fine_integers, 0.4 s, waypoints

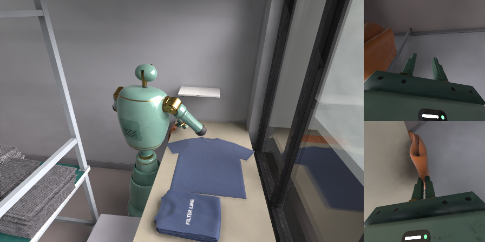R 443 -61 842, 21 79 -57, -21 61 77, 6. L 318 159 813, 31 1 -95, -2 100 0, 39. Base. Camera -1192 -948 1877, 79 40 -47, 46 -89 1
44300,-6116,84188,-1356,25578,12695,632,31802,15939,81275,-340,28288,53,3937,0,0,0

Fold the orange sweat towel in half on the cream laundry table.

46139,-10865,84050,-1198,25411,13286,458,31808,15926,81277,-340,28289,60,3938,-13,-8,0
